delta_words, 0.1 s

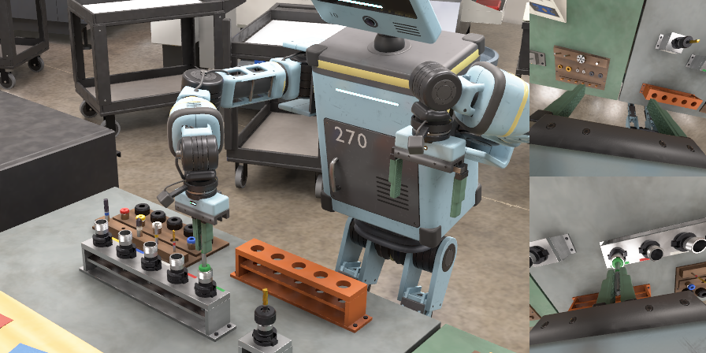R -124 824 1526, 1 100 1, -77 0 64, 9. L 284 620 1320, 0 100 0, -76 0 65, 110. Base. Camera 1021, 0 40 92, 100 0 0

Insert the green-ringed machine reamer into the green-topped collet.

R down 6 tipaway 0 close 9 L right 0 B500500500
